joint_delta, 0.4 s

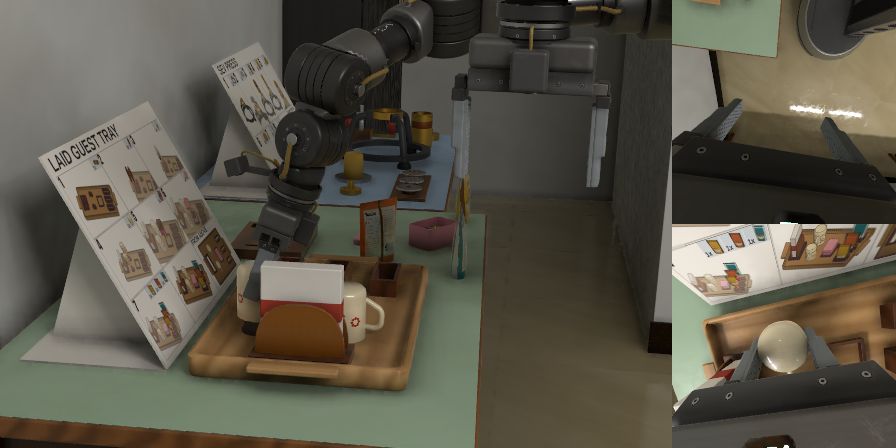R joints 88 -4 -112 56 -62 -8 -26, 673 -29 79, 34 -1 -94, -4 -100 0, 56. L joints 142 50 -122 140 -72 29 -104, 360 321 323, 0 0 -100, -99 15 0, 110. Torso joints 742. Base. Camera 439 1334 546, 9 -96 -27, -99 -10 2

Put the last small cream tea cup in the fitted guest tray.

R497502499501503498499494 B500500500
